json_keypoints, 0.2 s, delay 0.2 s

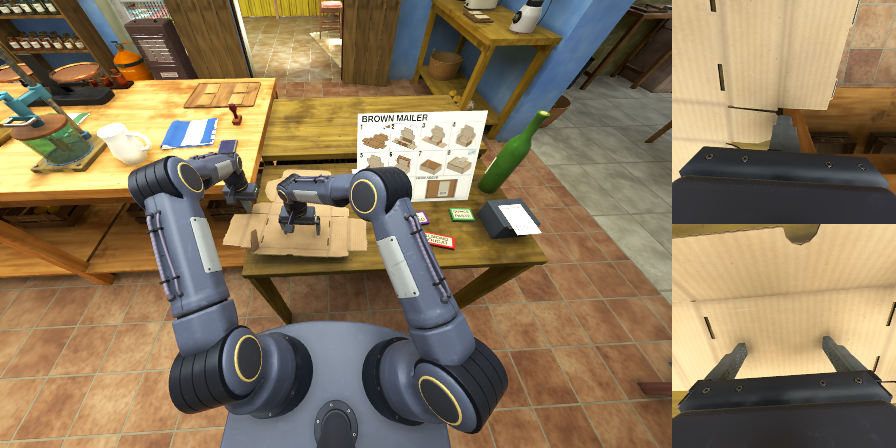R 499 145 15, 1 0 -100, 0 100 0, 110. L 600 369 14, 0 1 -100, 0 100 1, 0. Base. Head 2 54. Camera 44 4 705, 58 2 -81, 4 -100 0
{"right": {"points": [498.0, 145.7, 134.7, 498.7, 80.7, 14.8, 499.1, 210.3, 14.6]}, "left": {"points": [600.0, 367.9, 133.8, 600.3, 378.8, 13.9, 600.3, 358.8, 13.7]}, "base": [0.0, 0.0, 0.000], "head": [0.035, 0.950]}

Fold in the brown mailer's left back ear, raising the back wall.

{"right": {"points": [496.0, 146.1, 118.9, 496.1, 77.8, 0.7, 496.1, 207.8, -2.8]}, "left": {"points": [600.6, 358.1, 158.3, 600.7, 367.4, 38.2, 600.6, 347.4, 38.3]}, "base": [-0.1, -0.2, -0.001], "head": [0.037, 0.950]}
